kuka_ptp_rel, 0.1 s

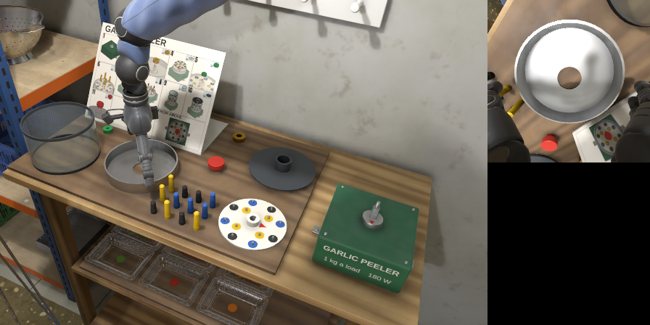R joints 86 6 -126 106 -56 -14 122, 551 78 55, 1 0 -100, 42 91 0, 152, tips 0 -119 157, 15 118 160, -15 118 160. Torso joints 916. Camera 114 -702 752, 57 53 -63, 72 -69 7

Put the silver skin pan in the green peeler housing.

PTP_REL {A1 -0.24, A2 -0.08, A3 -0.06, A4 -0.19, A5 0.06, A6 -0.14, A7 -0.07}
